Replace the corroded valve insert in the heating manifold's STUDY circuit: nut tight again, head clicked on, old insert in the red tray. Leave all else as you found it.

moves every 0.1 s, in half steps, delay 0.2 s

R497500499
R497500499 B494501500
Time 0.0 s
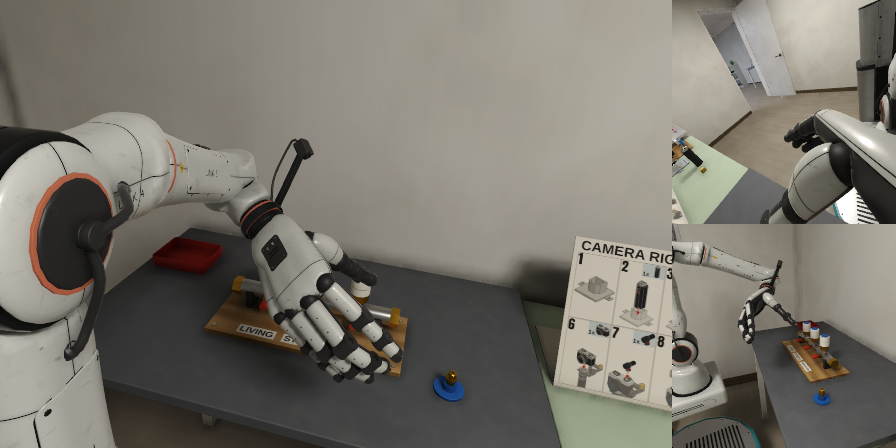C526 R519588367580560506506502400136t521485675i530648677m506649678r482650673l460647646e452523296

B481504501
B468507501
B464507500
B470506499
B485503499
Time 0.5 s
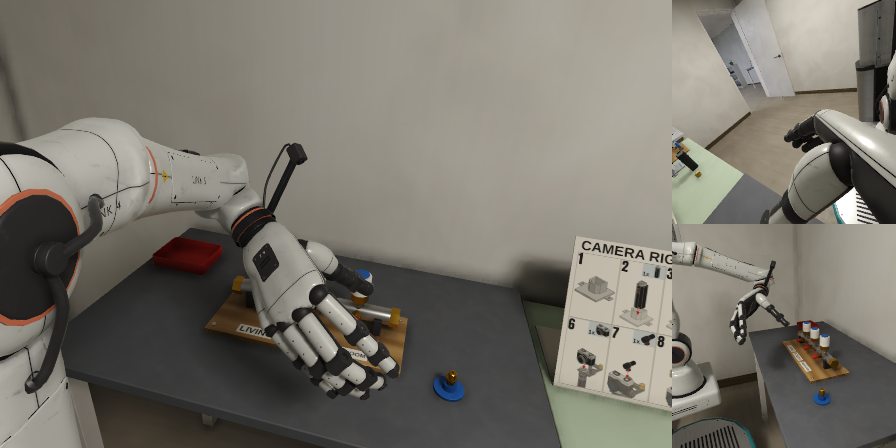C526 R515588359580560506506501400136t521484675i530648677m506649678r482650673l460647646e451523289

hold
hold
hold
hold
hold
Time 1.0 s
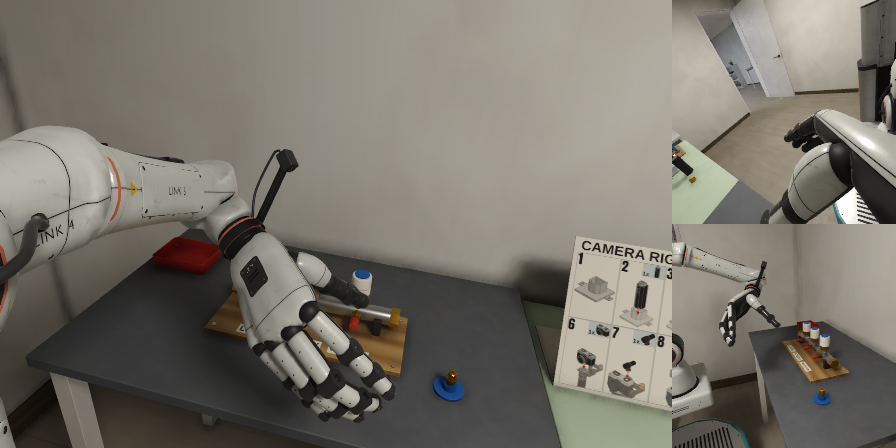C526 R514588352580560506506502400136t521484675i530649677m506649678r482650673l460647646e448523279

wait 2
Rr500499500
Ri502500500m501500500r500474501l501492504
Ri503500500m502500500r501432485l504456509
Ri503500500m503500500r503412443l509416484
Rr503439428l509419444
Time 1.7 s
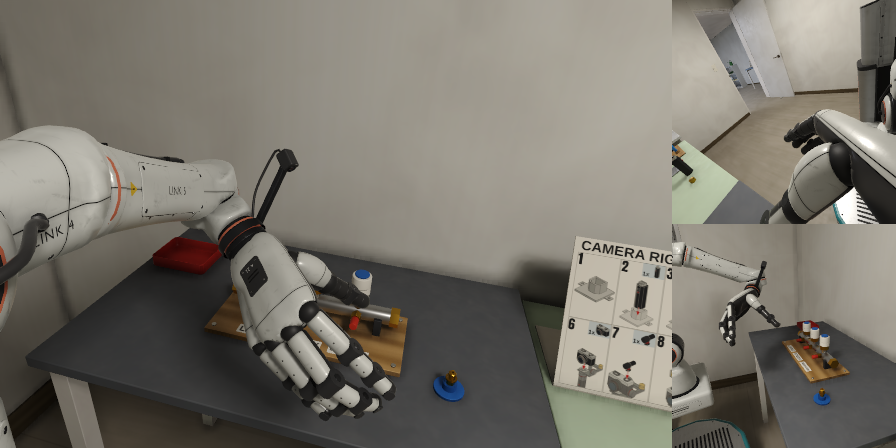C526 R514588352580560506506502400136t521485675i531648677m506649678r482634674l461642648e449523279

Rr502476441l507456432
Rr501498474l502491458
Rl500502485
Rt500502501i500495501m500498500r500500496l500501495
R500500500499494503500t500507501i500489501m500492500
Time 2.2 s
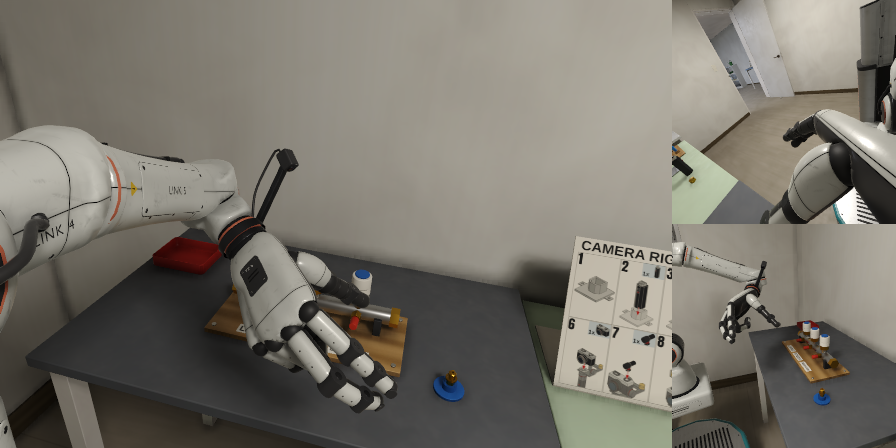C526 R514588352580560506506502400136t521484675i533648677m509649678r486557597l470554589e448523279

R500498506497488503500t500512502i501486501m500488500
R499492520494480507500t500514501i501489500m500488500
R499486535493474509500i500489500m500488500
R497482548491470510500i500489500m500488500
R497480559491468510500i500489500m500488500
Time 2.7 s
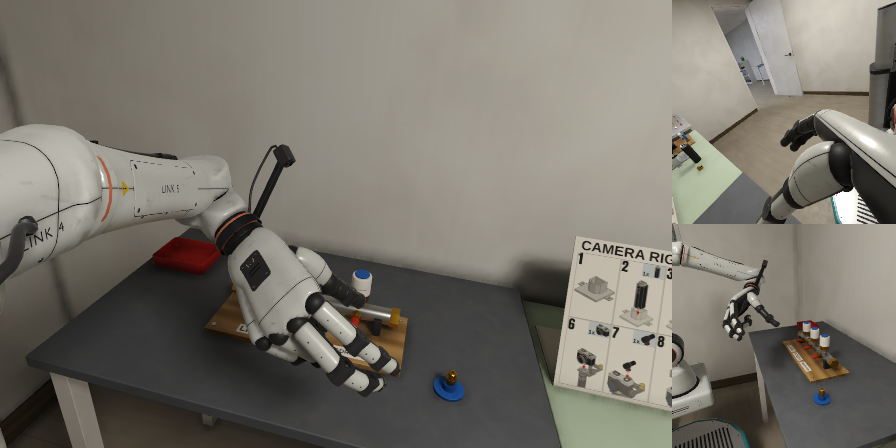C526 R514587355578562511515499401120t521495677i534634678m509638678r486557594l469555585e448523277

R495476569492466512500t500501498i500489500m500488500
R493472571492466512500t500507499i500489500m500488500
R491470576491464510500t500511500i500489500m500488500
R491470581491464510500t500511500i500495500m500488500
R489470582494466511500t500512500i500495500m500495500
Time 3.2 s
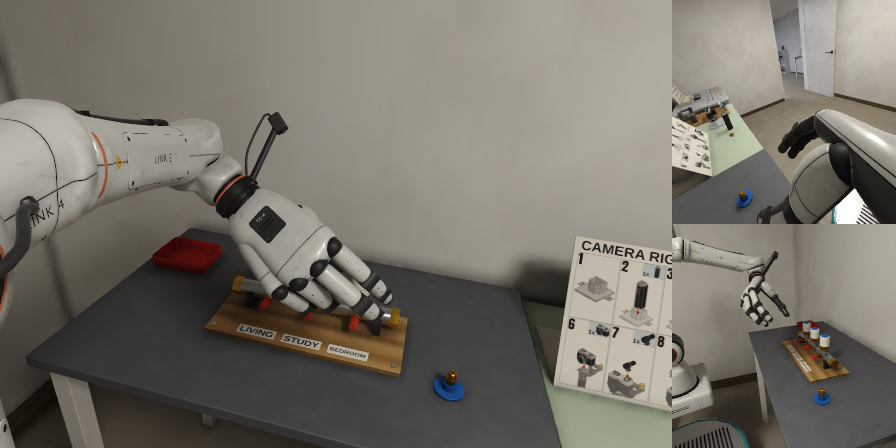C526 R512580376563573527546493412089t522505677i534615678m509617678r486557594l469555585e448523279

R486470580494466511500t500511500i500496500m500496500
R484470581493464509500t500511500
R483470582493464509500t500503500i500497500m500496500
R479470579494464511500t501515498i499491498m500491498r500501497l501500497
R476470580494464511500t500502500i500501500m501500500r501500500l501500500
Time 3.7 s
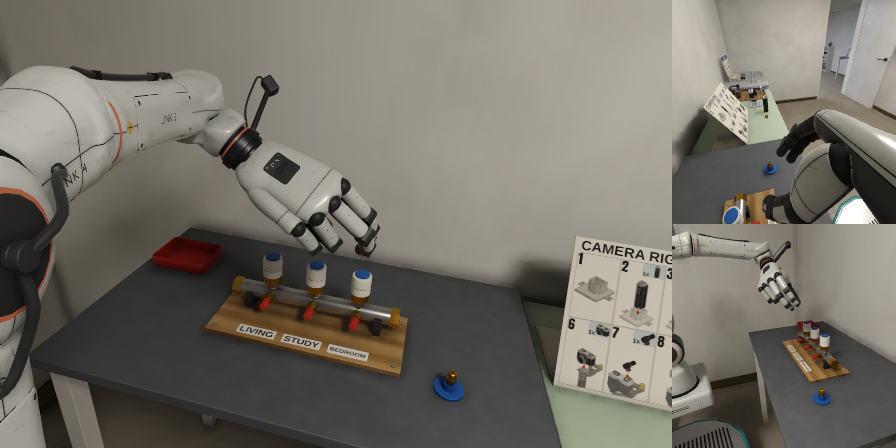C526 R507573398546581537570492429065t522521677i534607678m509608678r486557594l469555585e449523287

R474474577494464511500t500502500i500503500r500500501
R472482571494466511500t499496501m500505501
R471492563494468511500
R473508551495470510500
R481520529498478507500
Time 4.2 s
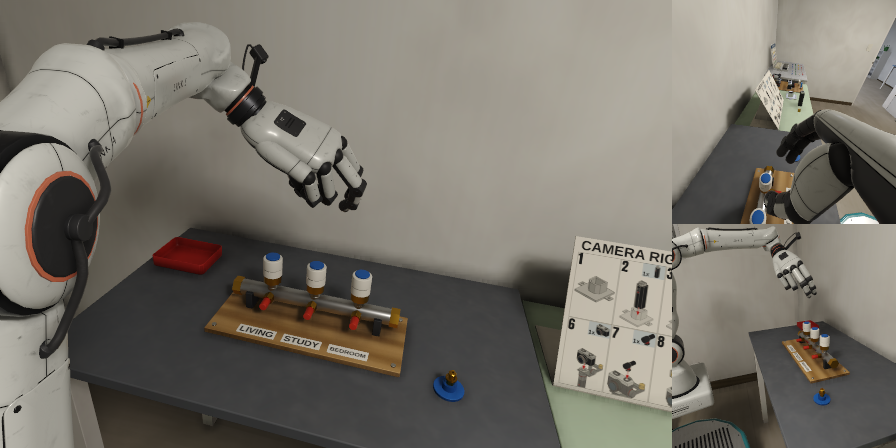C526 R498566422522589540591496459059t522526677i533607678m509607678r486557594l470555585e449525298

R490524506500486504500
R497518497
R500508496503498501500
hold
hold
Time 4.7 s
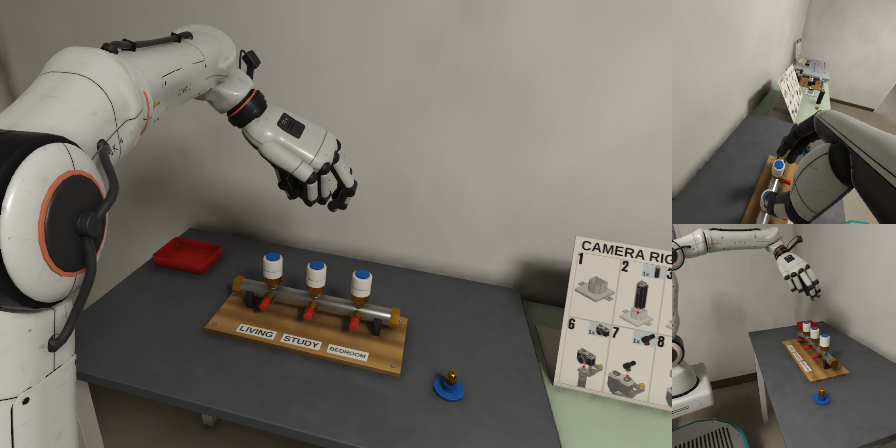C526 R493571428512591539596500472060t521526677i533607678m509607678r486557594l470555585e449526301

hold
hold
R502502493
hold
R502502495
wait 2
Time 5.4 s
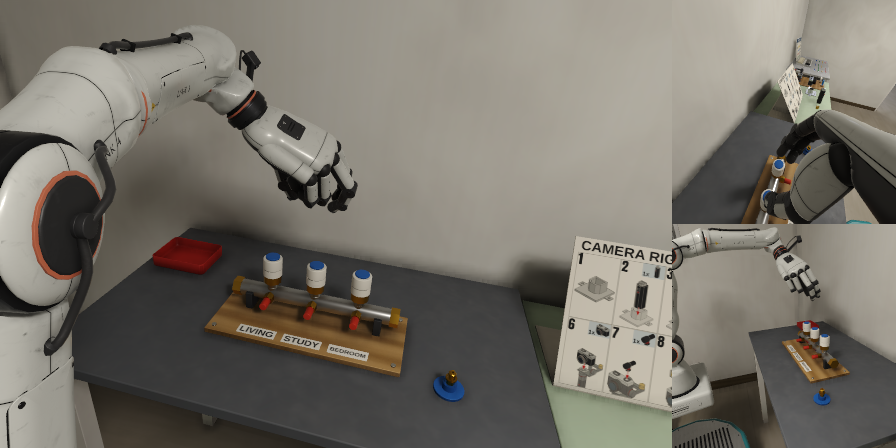C526 R493571427511591540596500472060t521526677i533607678m509607678r486557594l470555585e449525299

hold
R501506497e501514530
R501520497e501528530
R501536497e501542530
R501548497e502548527
R501554497e502548527
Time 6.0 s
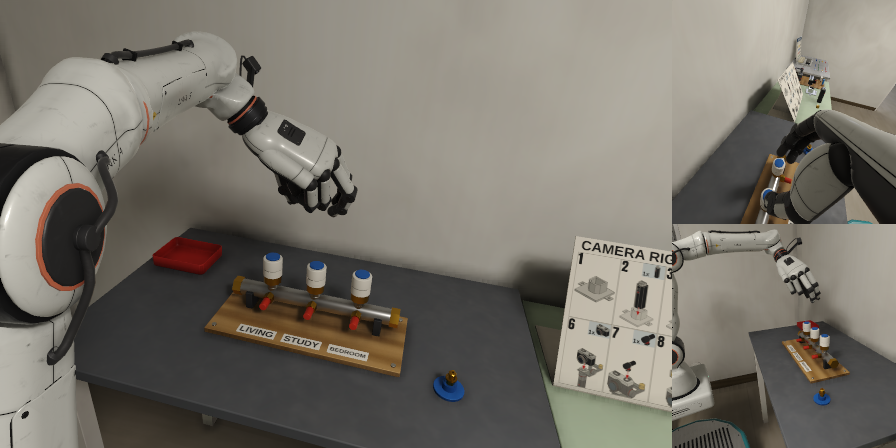C526 R493574427511591540596500472060t521526677i533607678m509607678r486557594l470555585e449527299

R500546496e502548527
R500540496e502548527
R500540496e502548527
R501542497e502546527
R501542497e502546527
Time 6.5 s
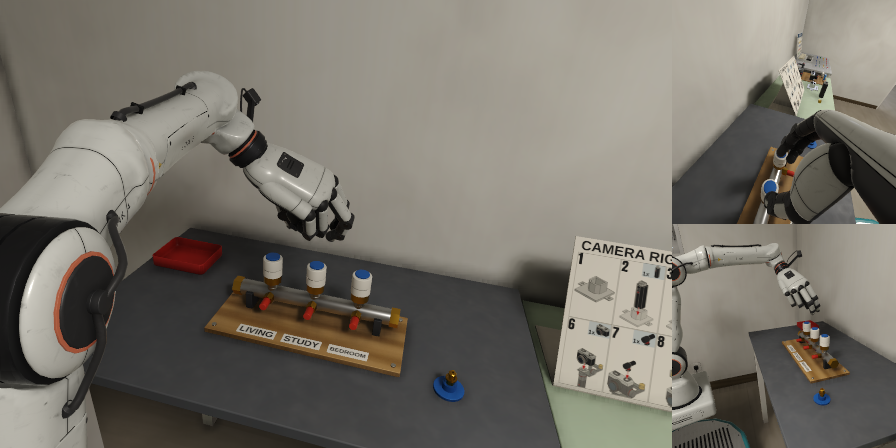C526 R493587427511591540596500472060t521526677i533607678m509607678r486557594l470555585e449539299

R501536497e502546527
R501526497e501546530
Re501532530
hold
hold
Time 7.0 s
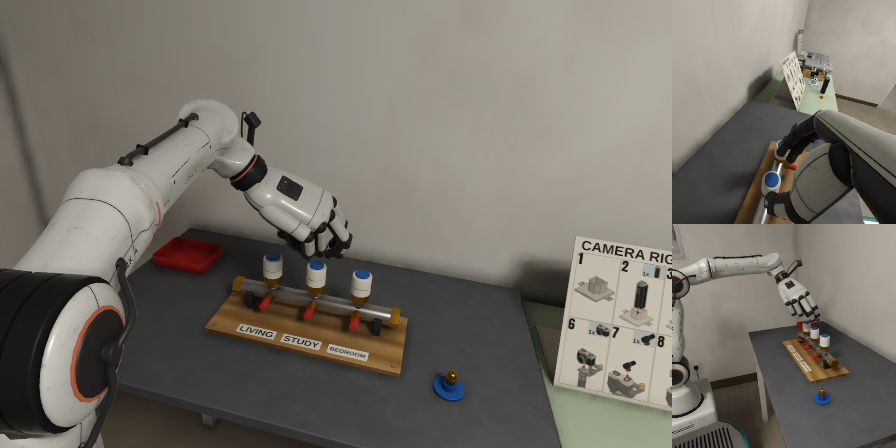C526 R493596427512591540596500472060t521526677i533607678m509607678r486557594l470555585e449549300

hold
hold
R504516499t500505500i500497500m500497500
R508528503t500506500i500495500m500495500
R511540506t500506500
R511546506t500501500i501500500m501500500
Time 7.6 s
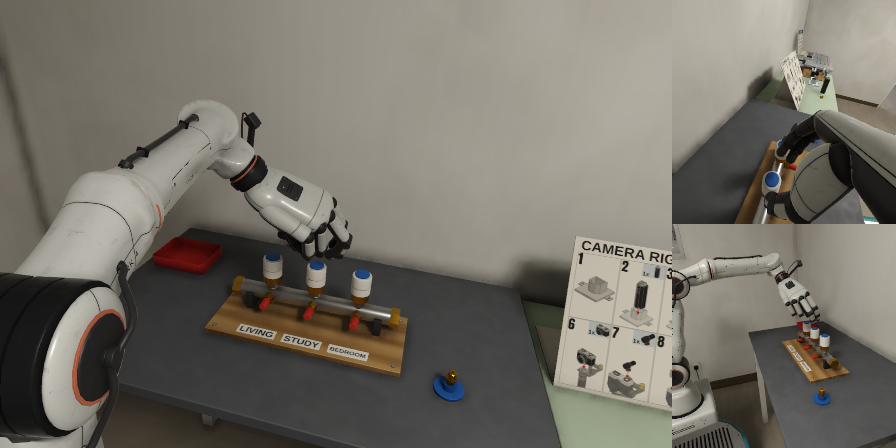C526 R494597427511591540596500472059t521527677i533607678m509607678r486557594l470555585e449550300

R510550505t500508498i500497499m500497499r500500498l500500499
R508548505t500501500i500498500m500498500r501500500l501500500
R505540502t500504500i500496500m500495500r501500500l501500500
R501532497i500497501m500496501r500500501
R500516496t500503500i500496500m500496500
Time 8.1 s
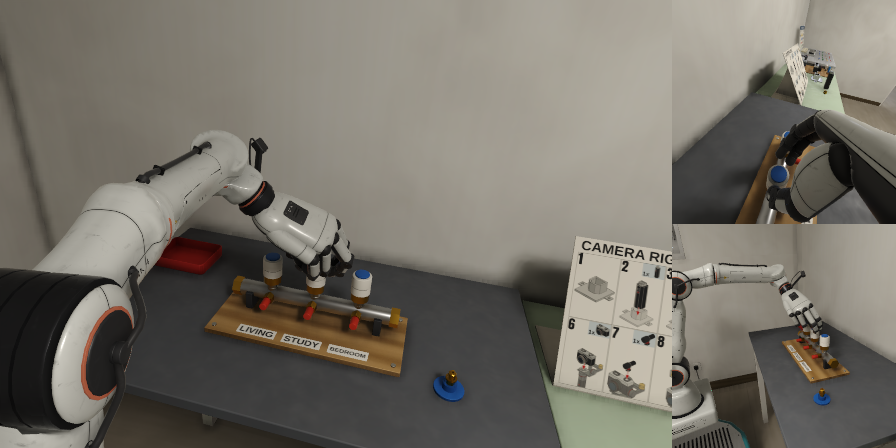C526 R496609430511591540596500472044t522536676i534601677m509601677r486557593l470555584e450551302

Rt500504500i500495500m500495500
R501500497i500494500m500495500
Rt500504500i500495500m500495500
Rt500498500i500495500m500500499
Rt501515496i499493498m500493497r500500498l500500498
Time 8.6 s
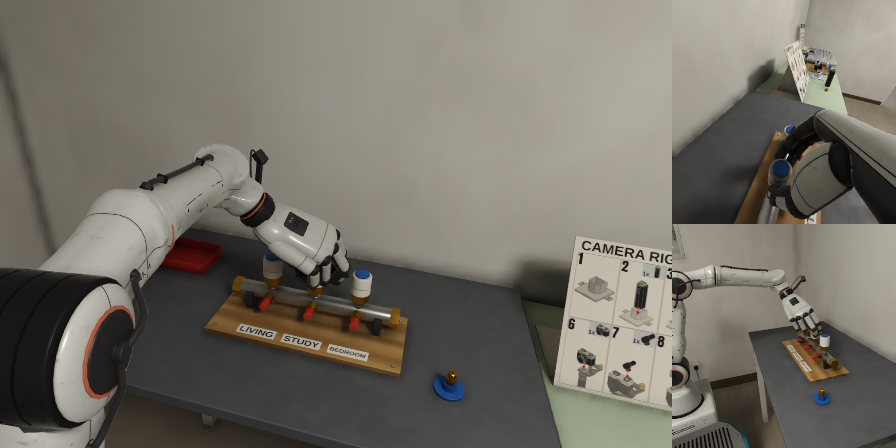C526 R496613430512591540596500472036t522538677i534595678m509595678r486557594l470555585e450551302

Rt503532490i498486496m499485494r500500496l500500496
Rt503536488i497484495m499483494r500500496l501500496
Rt503531490i498486495m499486495r500500496l501501496
Rt503531490i498485495m500486495r500500496l501501496
R501496497r500500496
R500486496r500501496l500501497
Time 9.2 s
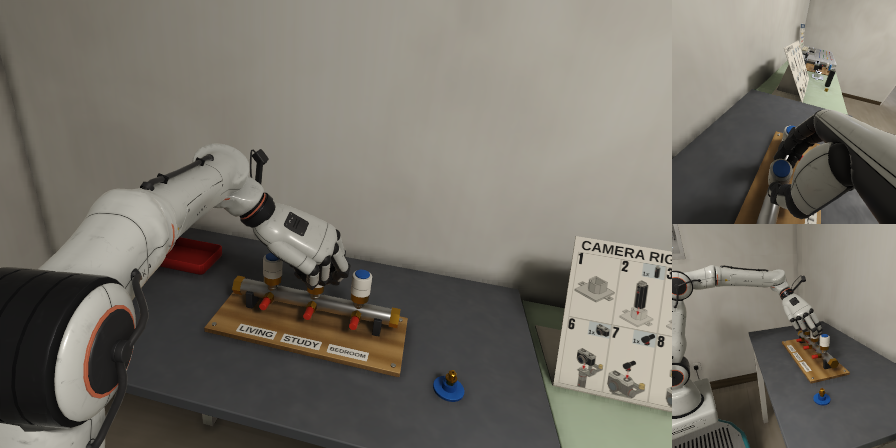C526 R496613430512591540596500472031t521540676i534593678m508593677r486557589l470556580e450551302

R500474496t503533489i497484495m499484494r500501496l500501497
R500470496500498500500t503532489r500501496l500501497
R502478489t503531490i497485496m499485495r499501496l500501497
R505486474
R507500457
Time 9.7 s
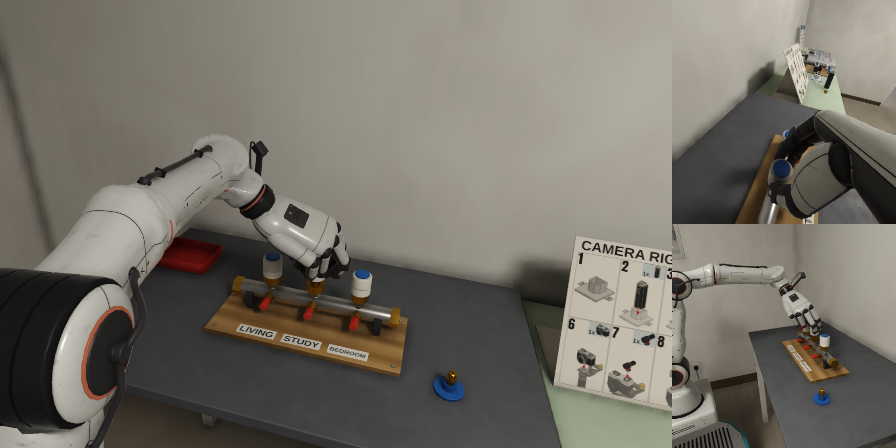C526 R496609430511591540596500473031t521540676i534593678m509593677r486558583l470557575e450551302

R508516439r500502499l500501499
R511532423t503533489i498483495m500484494r500502499
R512544416t504537487i498481494m500482493
R510554415t504541484i497479493m499480492r499502499
R510558417t505543483i497478492m499479491
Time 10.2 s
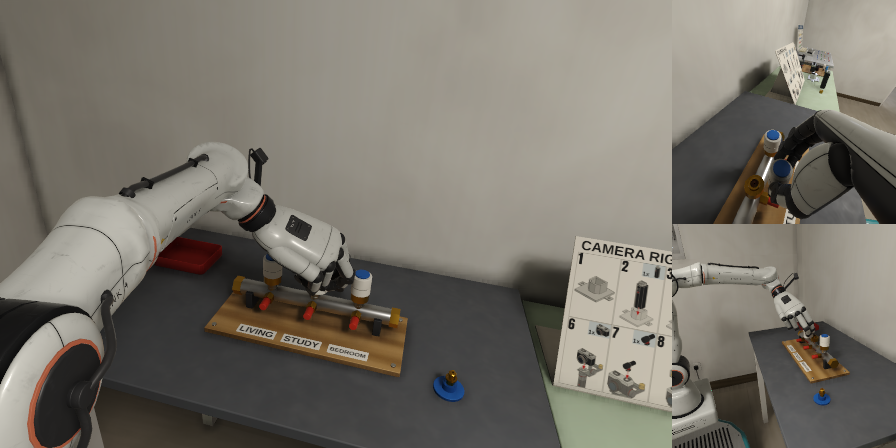C526 R498610417511591540596500473031t521540676i533593678m508593678r486559580l469559573e449548288

R510564421
R508568428
R506564444
R506554466
R504542483
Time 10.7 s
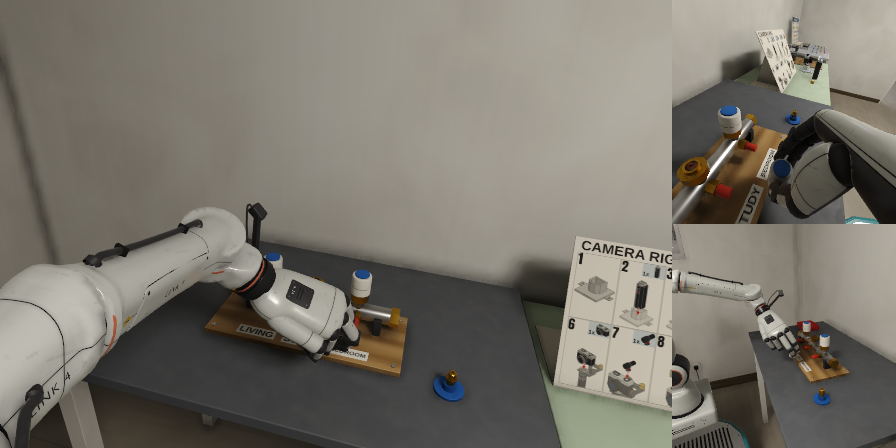C526 R501627395511591541596500473030t521541676i535592678m509593678r485561580l469559572e447549269

R502532493498500501500
R499520498
Rt504536487i496482494m499482493r500501499l500500499
R500504496t503532489i497484495m499485494
Rt504536487i497482494m499483493
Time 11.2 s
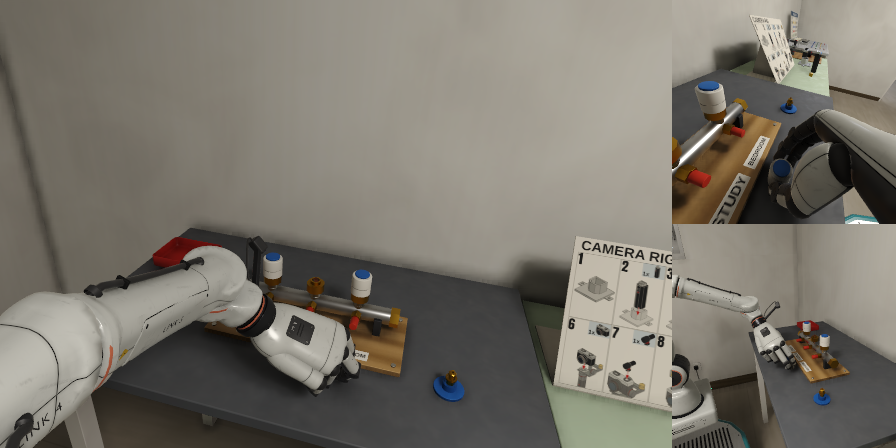C526 R502637390511591540596500473030t522541676i535592678m509593677r485561580l469559572e447549268

Rt504541484i497479493m500481492l501500500
Rt502521494i498489497m500490497
Rt499500500i499500500m500500501l500500501
R501502497t500499500i500501500m499501500l499500500
Rt500499500i500502500m500502500l499500500
Rt500499500i500502500m500502500l501500500
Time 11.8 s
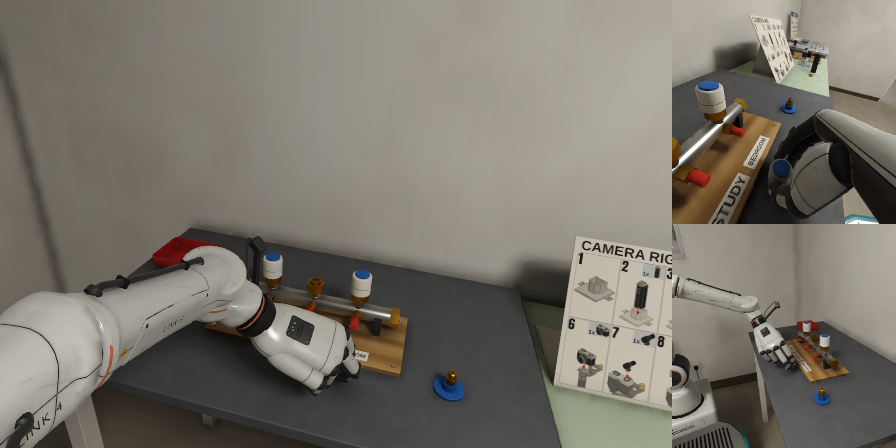C526 R502637390511591540596500473032t522540676i534593678m509593678r486562579l468559572e447549268

Rt500498500i500503500m500503500l501500500
R501492497t500491500i500508500m500509500r500500504l501500503
R501474497i500507500m500508500r500497508l501497506
R500458500497496499500t500499500i499500500m501500500r500498505l502497509
R501450508494492500500r500497508l501499504
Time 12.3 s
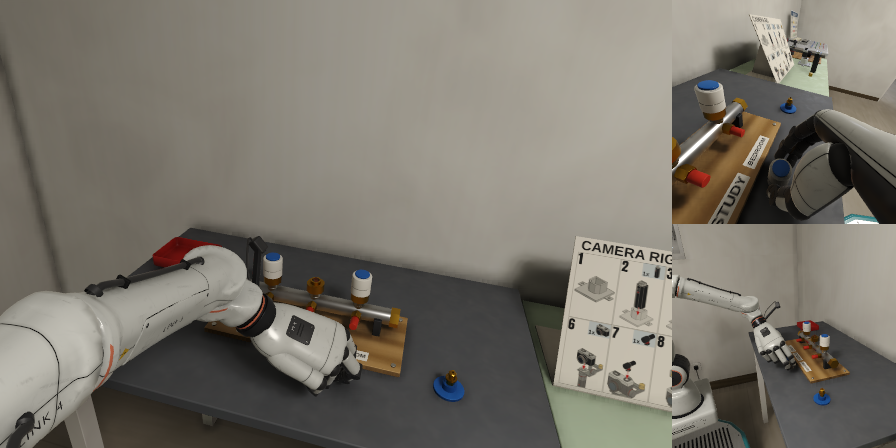C526 R502637390511591540596500473041t522535676i534598678m508598678r486562580l468559572e447549268

R499446524489486500500i500496500r500500505l501500502
R498444544483480500500m500499500l501500502
R497444559480476499500r500500503l501500502
R495450571480472499500l500500502
R494456578478472500500r500499502l500500502
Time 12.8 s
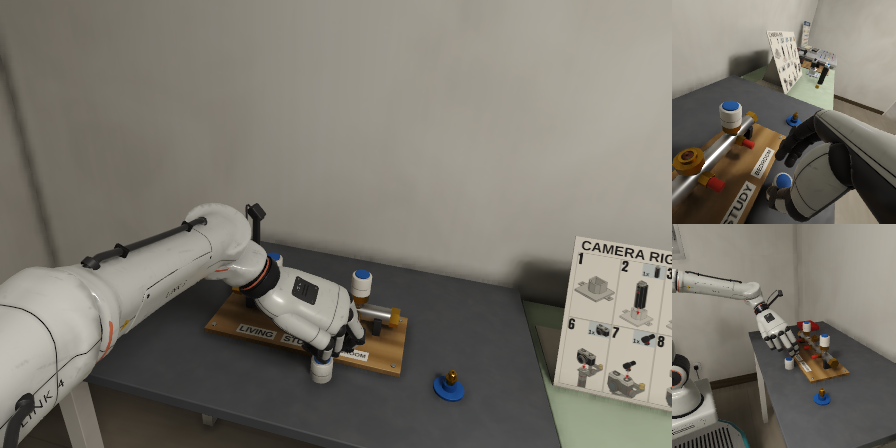C526 R501623396507594532599498484043t522534676i534598678m509598678r486559590l469557580e447548271

R493462582478472500500r500499502
R492470585481472501500l501500502
R492480583483474500500r500499501l501499501
R494496573485476500500l501499501
R495514558489478500500l501499501
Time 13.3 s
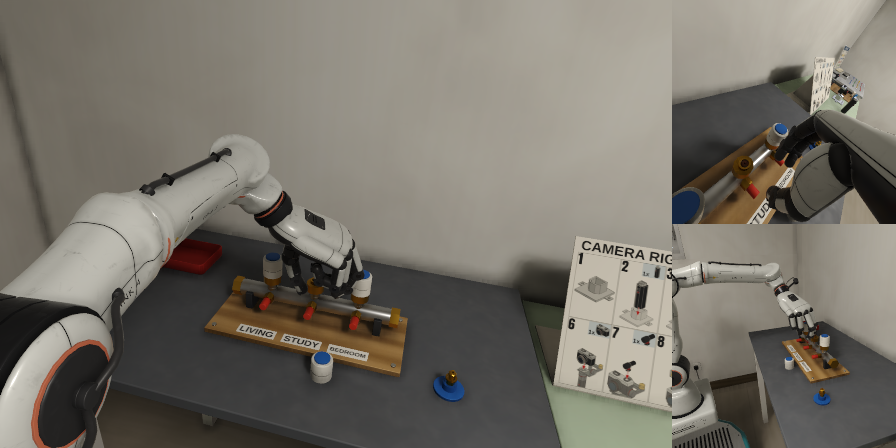C526 R498611417501599512599498511042t522534676i534598678m509598678r486558593l469557583e451549294

R497528536494484500500
R500536515496490500500
R501538502t500505500i500494500m500495500
R501538497502498499500t500511500i500489500m500489500
R501528497t500511500i500489500m500489500
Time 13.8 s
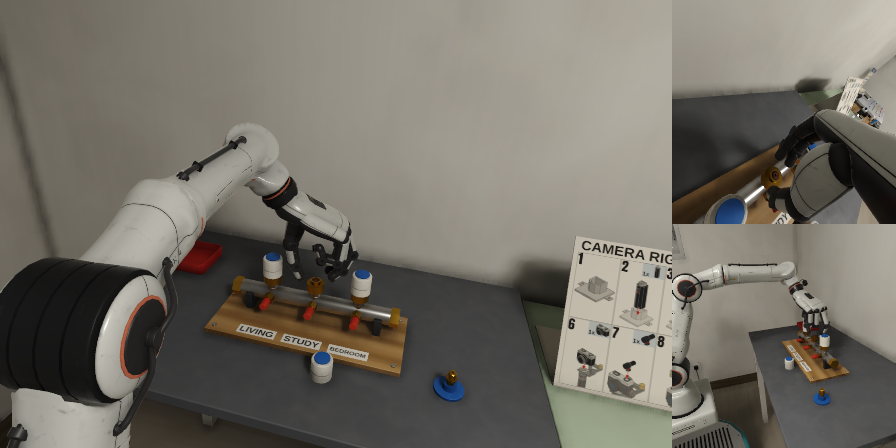C526 R497615431500600499596500528042t522534676i534598678m509598678r486557594l470555584e453554310

Rt500499500i500498500m500495500
Rt501509497i499496498m500497498r500500499
Rt503526492i498488496m499490495r500500496l500501497
Rt504542485i497481493m499483492l501500496
Rt505545482i496478492m499481491r500500496l501501496
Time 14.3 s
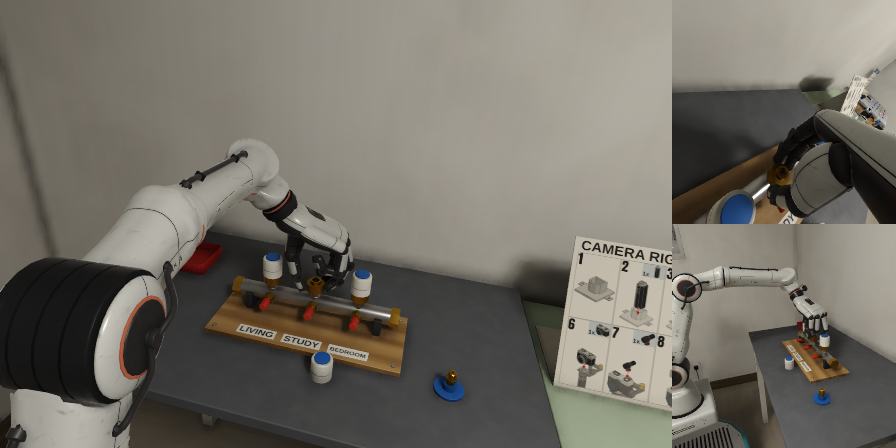C526 R497620431500600500596500529031t521538677i534591678m509590678r486557594l470555584e453553310

Rt505545482i496478492m499480491r500500496l501501496
Rr500500496
Ri496477492r500501496l500501497
R503502497500484500500r500501496l500501497
R503502497500458500500
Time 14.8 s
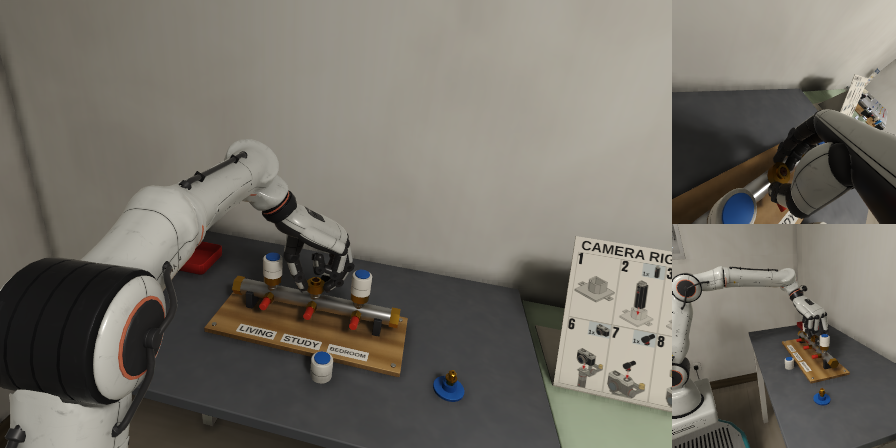C526 R497621431500600500596500529027t521541676i534590678m508590677r486557587l470557578e453553310

R503502497500438500500r500501496l500501497
R501502497500430500500
R501502497502428499500r499501497l500501497
R503504497502434499500
R503504497502442499500t503543483m500481492r499502498
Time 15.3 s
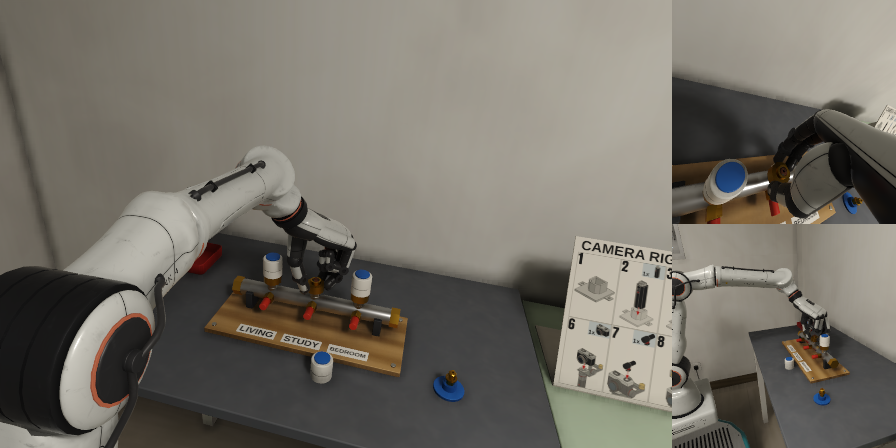C526 R497621431500600499576501565027t523541676i534590678m508589677r486558582l469559574e453551301

R503502497503444501500
R503502497503444501500
R503504497500446500500
R503504497500446500500
R503504497501444502500t502542483i496478492m499482492r500502499
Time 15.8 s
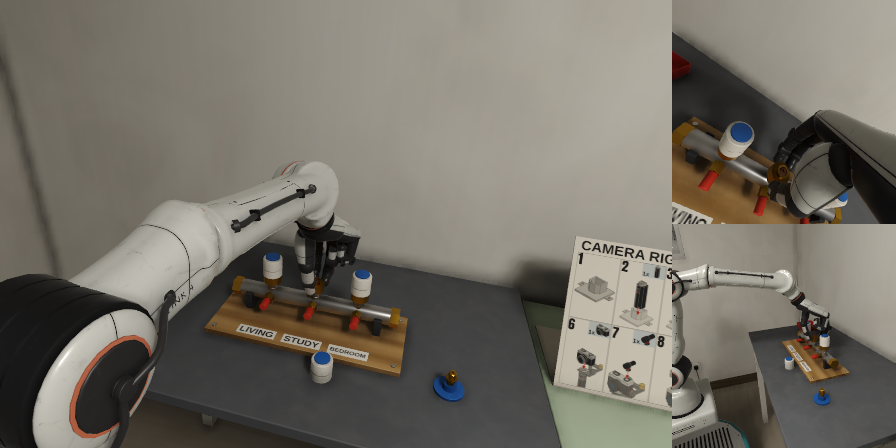C526 R497621431501600499527501596027t523541676i534590678m509589677r485560580l469559572e455550297

R503504497501442502500
R503504497501438502500t501541484
R503506497498432501500
R503506497498426501500t501542483i497477492m500481492
R503506497498424501500
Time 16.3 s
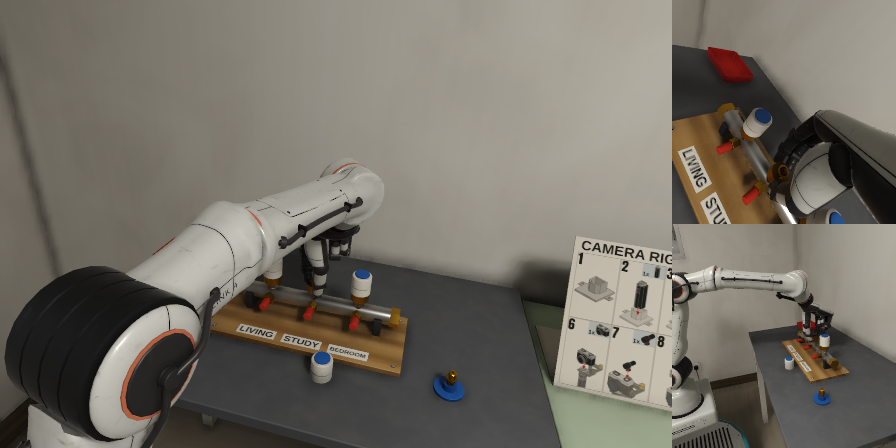C526 R497620431501600500473500596027t523542676i533591678m508589677r486561579l469559572e462553305

R503506497496422501500
R503506497496428501500
R500506496496434501500t501539485i496478492m500482492
R500506496496448501500t500520495i498489497m500491497
R500508496496470501500t501500500i500501500m500499500
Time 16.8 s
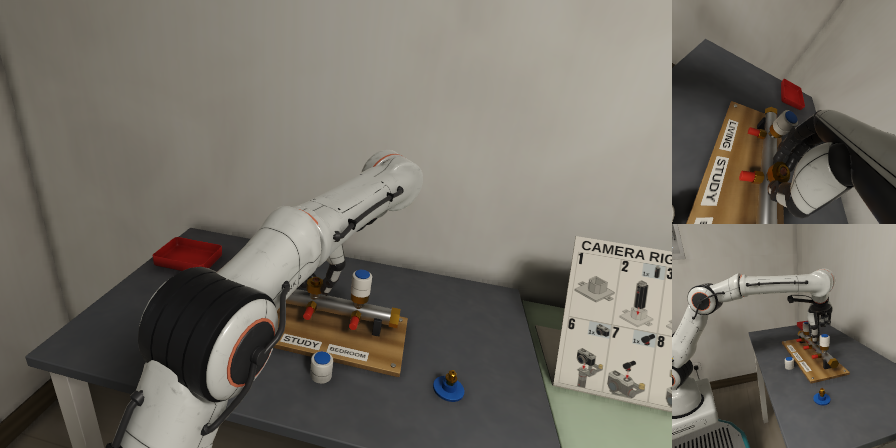C526 R497620431501600502416500555026t523542676i534590678m508589677r486561579l469559572e475564324

R500508496496500500500t500499500m500501500
R500506496497532499500t500499500i500502500m500501500
R500504496500556500500t500498500i500501500m500501500
R500502496500568500500t500497500i500503500m500502500
R500500496502574499500m500502499
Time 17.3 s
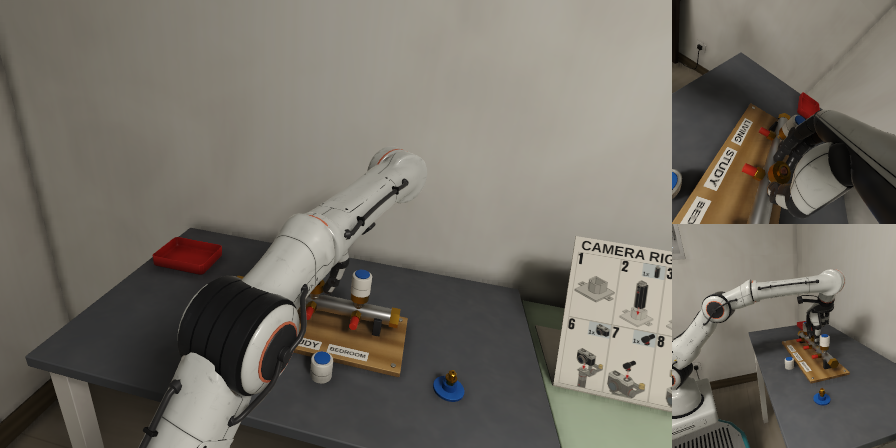C526 R497621431500600500409500542031t522540676i535593678m507592678r486561579l469559572e478569329

R500498496504578499500m500502499
R499496496506580498500
R499498498506574498500m500499500
R499498498506566498500r501499501l500499501
R499498498504560499500i499500500m501500501r501498506l500498505
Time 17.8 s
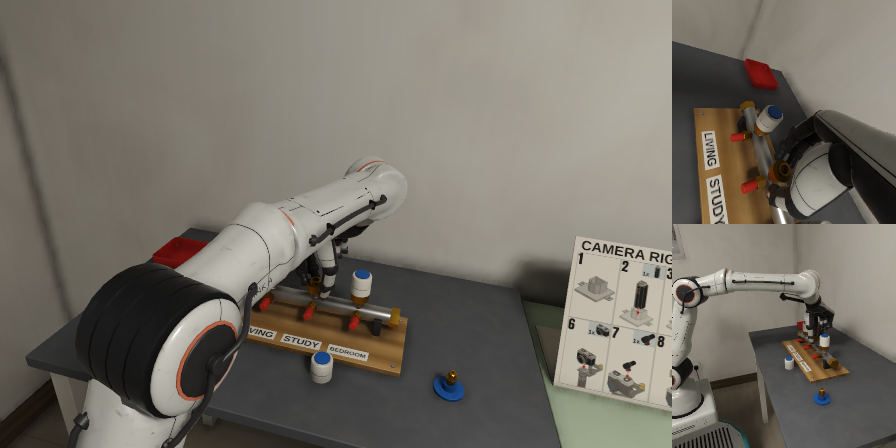C526 R497621430499600498458502591037t522537676i535596678m507595677r486561579l469559572e465555310

R497496497504558499500t499500500r500498505
R497496499503554497500r500497509l501498508
R499498498503554497500m501501500r499499506l501499505
R499500498501554497500r499500505l501500504
R497498499501552497500r499500503l501500502
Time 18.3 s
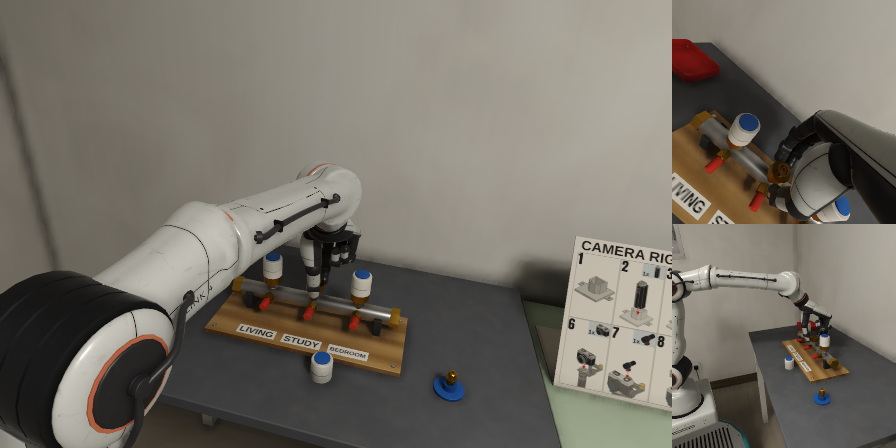C526 R497621430499600499516501599037t522537676i534596678m508595678r486559585l469557578e457551299

R497500499501554497500r500500503l500500502
R499500498499560498500l500500502
R499500498499564498500r500499502l500500502
R500500500499574498500r500499502
R500500500499586498500i500498500m500499500l501499501
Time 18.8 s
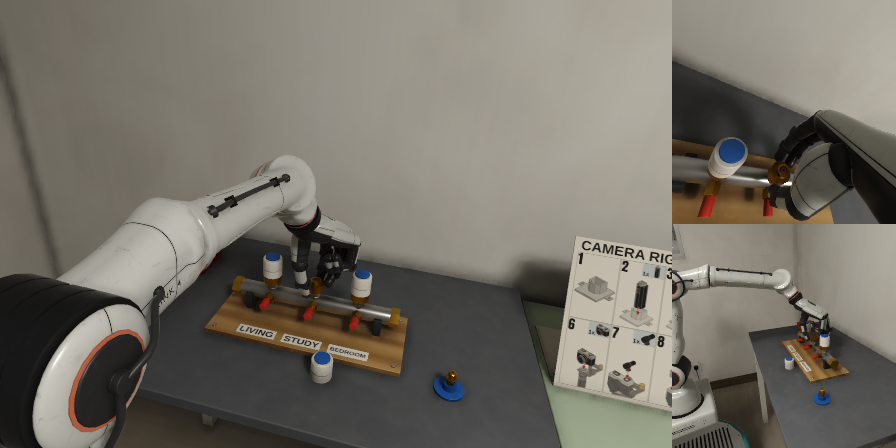C526 R497621430499600500565501576038t521537676i534596678m509596678r486558592l469556583e454550298

R500500500499570498500t500506500i500495500m500495500
R497500499497536499500t500502500i500494500
R499500498497494499500t500499500i500494500m500495500
R502502499497454499500t500502500i500498500m500498500
R501500497499434498500t502520495i499491497m499492496r500500497l500500498
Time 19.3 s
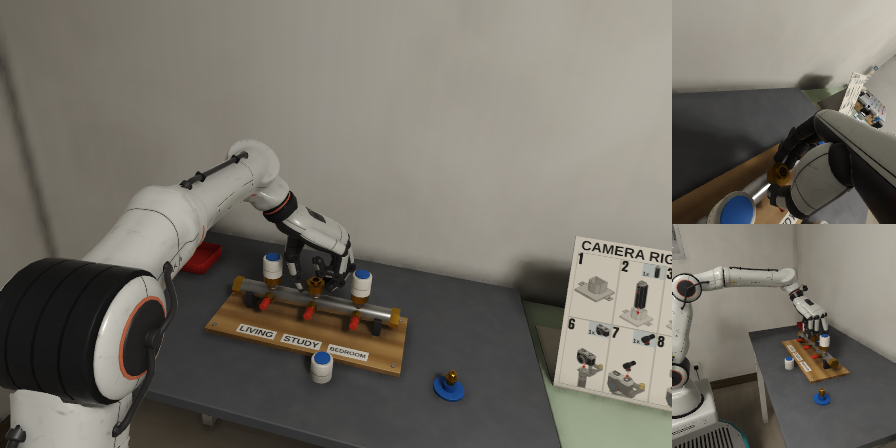C526 R497621430500600501597500525032t521538677i534592678m509592678r486557594l470555585e453554310

R499500496500426500500t503538488i497484494m499485493r500500496l501500496
R500500496500426500500t504546482i496478492m499480491r500500496
R500498496503434501500t504543483r500500496l501501496
R503498497504440500500t504543483i497476492r500500496l501501496
R503498497503442501500m499480491r500501496
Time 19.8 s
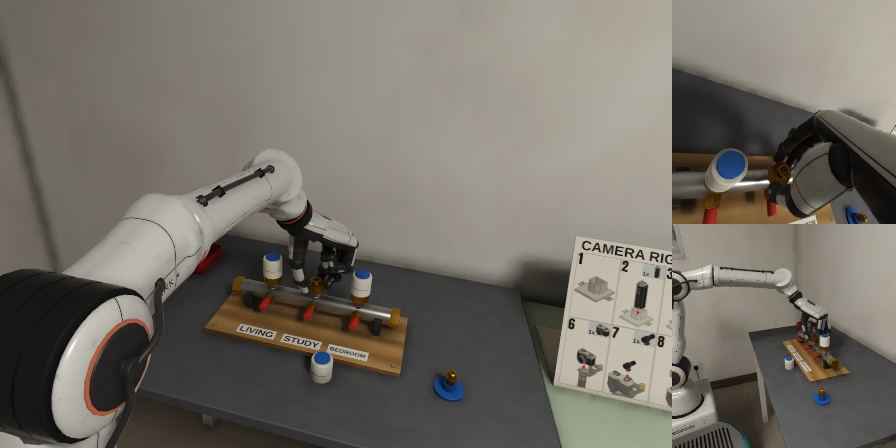C526 R497621431500600498567501574028t522541676i534591678m508590677r486557590l470555581e453551300

R501498497503444501500t502542484i497477492m499481492r500501496l500501497
R501498497503446501500t501540484i496478492r500501496l500501497
R503498497503446501500t501538486i496480493m501483493r500501496l500501497
R503500497501444502500t501536487r500501496l500501497
R503500497500442500500t500535487i496481493m501484493
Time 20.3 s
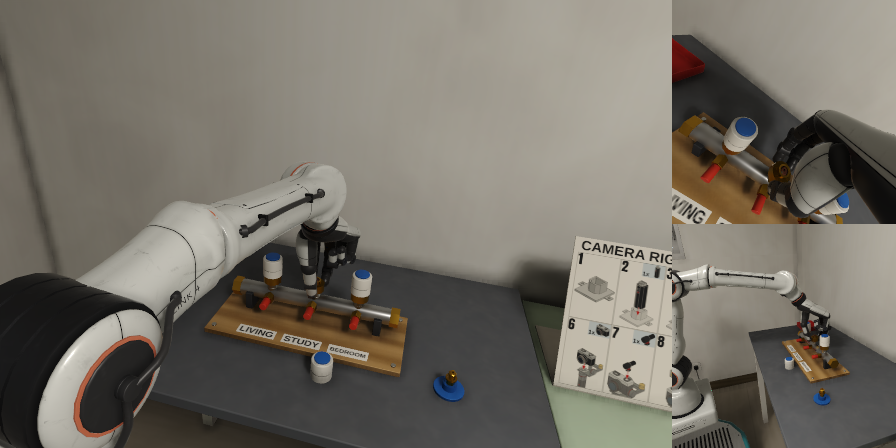C526 R497621431501600499517501598026t523542676i535590678m507589677r486557584l470557576e456550298

R501500497500438500500t500533488i496482494r499502498l500501498
R501500497499432503500l500501499
R503500497499428503500t500532489m499484494r499502499
R503502497499424503500i496483494r500502499
R501502497498422501500
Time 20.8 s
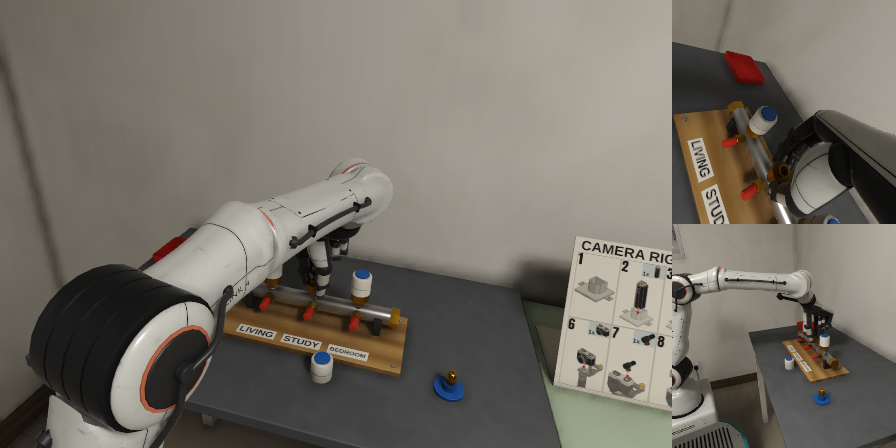C526 R497621431501600500460501592027t523542676i535590678m509590678r486559580l469559573e464554308

R501502497496426501500
R500502496496432501500t500531490m500485494
R500502496496450501500t500515496i498492498m500493497
R500502496496470501500t500499500i501500500m500499500
R500502496496500501500t500499500i500501500m500501500
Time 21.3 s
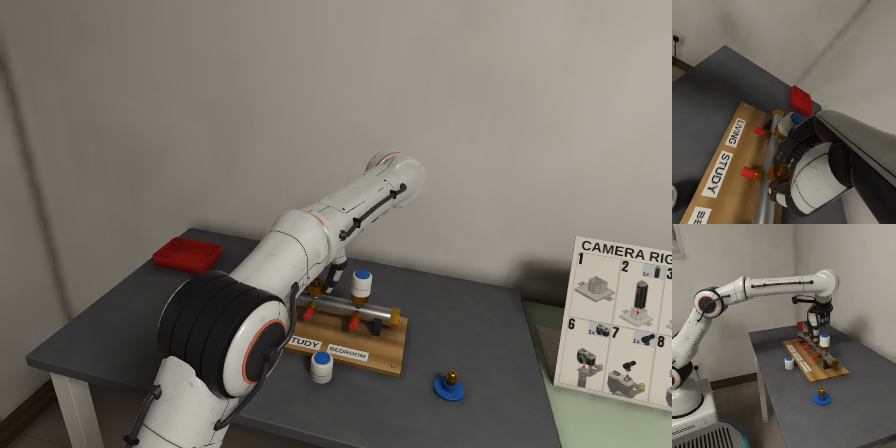C526 R497620431501600502410500544027t522542676i535590678m508590678r486561579l469559572e477568328

R500502496498532501500t500498500i500501500m500501500
R500502496500554500500t500498500i499502500m500502500
R500502496500568500500t500497500i500503500m500502500
R500500496502574499500m500502499
R500498496504580499500
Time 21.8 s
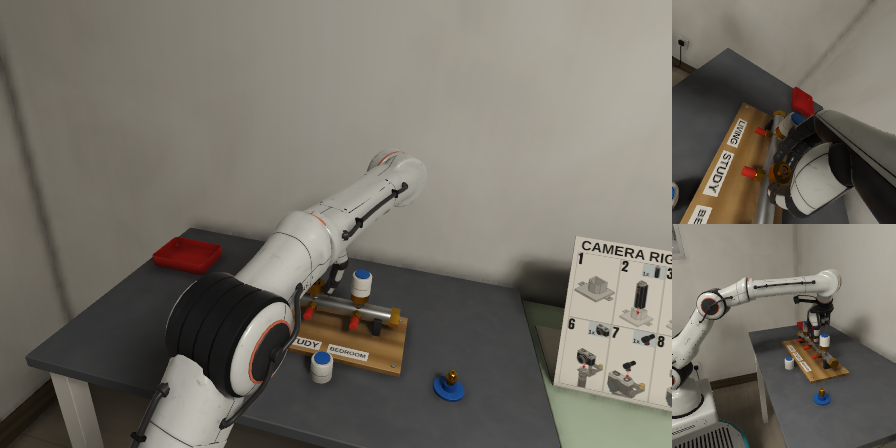C526 R497621431500600500415500553033t522539676i535593678m508593678r486561579l469559572e476566326

R499496496506578498500r500499501l500500501
R499496496506574498500i499500500r500499502l500499502
R497496499504568499500r500499502l501498503
R497498499504562499500m501500501r500499502l501498504
R499498498503558497500t499500500r500499503
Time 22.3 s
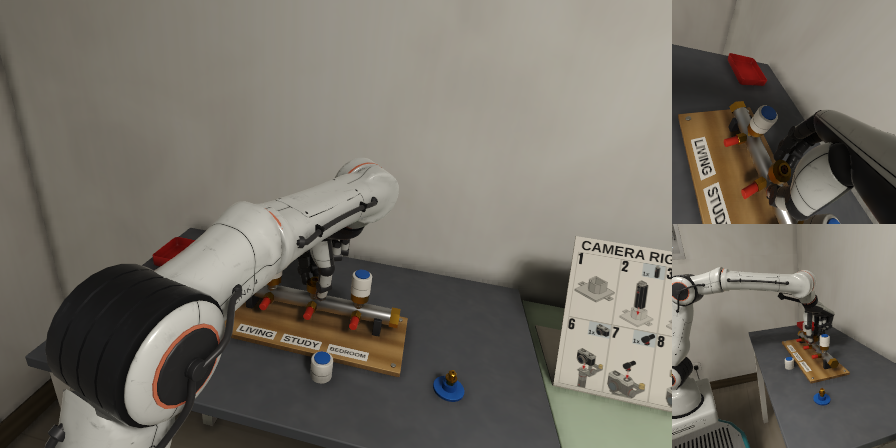C526 R497621430499600499471501596037t522537676i535596678m508595677r486560581l468559573e463553306

R499498498503554497500m501500500r500498509l501497504
R497498499503552497500l501497505
R497498499501554497500t500501500i499500500
R499498498501554497500r500500503
R499500498502554499500r500500503l501501502
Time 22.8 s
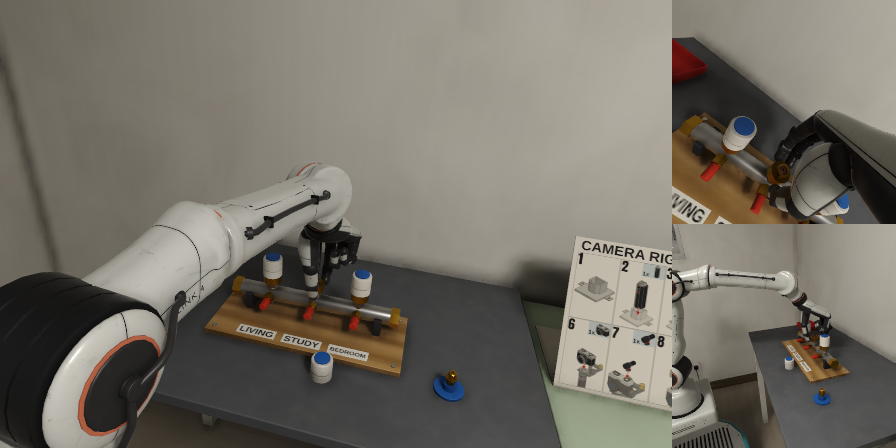C526 R497621431499600499526501597037t522537676i534596678m509595678r486557589l470555579e456550298

R497500499500560500500
R499498498499566498500l500501502
R499500498499576498500l500501502
R500500500499584498500i500498500m500499500
R500502500497568499500t500504500i500494500m500496500
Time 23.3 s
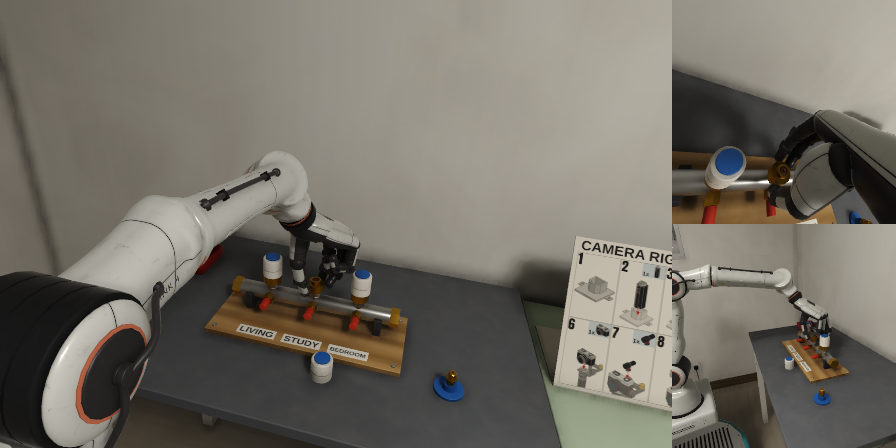C526 R497621430499600500574501567037t522537676i533596678m509595678r486558593l470555583e453550300

R498502501497538499500t500499500
R499500498497514499500t500499500i500494500m500496500
R501500497497504499500i500499499m500495500
Rt500502500i500497499m500499500
Rt501515497i499492498m500495498r500500497l500500498
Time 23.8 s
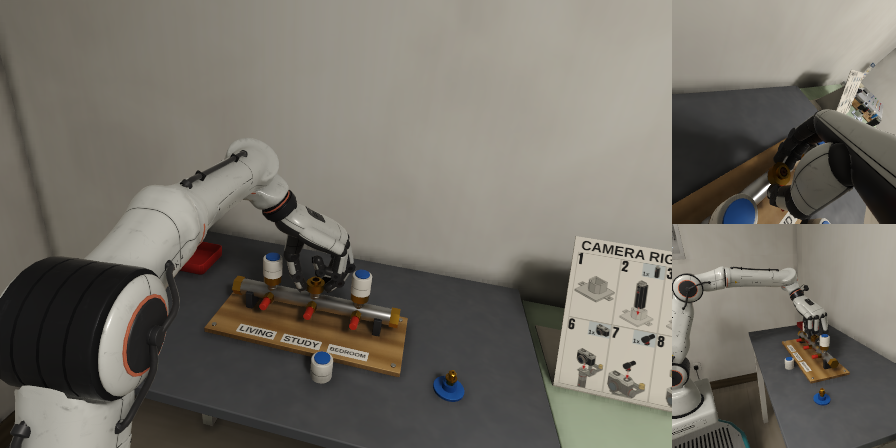C526 R497621431500600500597500524033t521537677i534591679m509592678r486557594l470556584e453554311

R499502496500498500500t502524494i498487497m499491496r500500496l501500496
R499502498500478500500t502528491i498485495m499488494r500500496
R501500497500452500500t503530490i497483494m499487494r499500496l501501496
R500500496500434500500t503533489i497482494m500486494r499500496l501501496
R500500496502426499500t504537487i497480493m500484493r500500496
